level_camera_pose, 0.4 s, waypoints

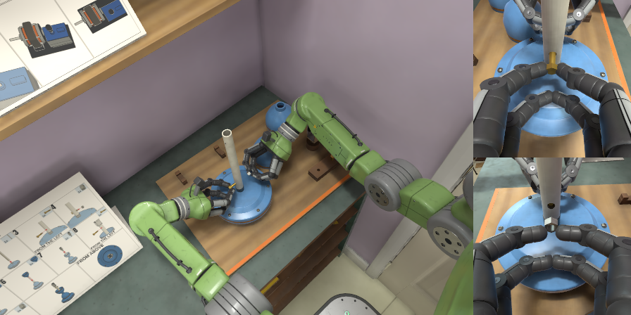R -58 832 509, -69 51 -52, -60 0 80, 7, tips 18 -12 130, 18 12 131, -18 6 131, -18 -6 131. L -132 827 451, 66 54 52, 62 -1 -78, 6, tips 18 10 146, 18 -12 146, -18 -4 145, -18 5 145. Base. Camera 1786, -10 82 57, 99 12 0
R486708377431551448440500580007t500500500i500500500m500500500r500500500 L467707363566554552562499422006t500500500i500500500m500500500r500500500 B500500500

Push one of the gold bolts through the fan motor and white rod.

R486708377431551448440500580000t500502498i500496498m500496498r500504498 L470707365564556552560505420000t501471483i501542471m500537471r500464472
